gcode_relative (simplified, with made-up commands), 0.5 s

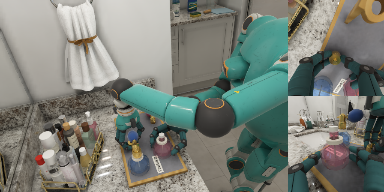R 430 316 41, 45 88 -16, 89 -45 0, 69, tips 0 -45 146, 12 41 147, -12 41 147. L 548 296 34, 0 -1 -100, -70 -71 0, 19, tips 0 18 145, 12 -18 146, -12 -19 147. Base. Camera 352 873 633, 18 -81 -55, -98 -15 -10

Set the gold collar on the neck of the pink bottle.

T1 G91 G1 X0.0 Y0.0 Z0.0 A0.0 B0.0 C0.0 S51.4
T1 M100 (thumb) 0.0 16.1 -2.2
T1 M100 (index) 0.0 -12.5 -2.1
T1 M100 (middle) 0.0 -13.1 -2.1
T2 G91 G1 X-0.5 Y-2.7 Z16.7 A0.0 B0.0 C2.5 S4.5
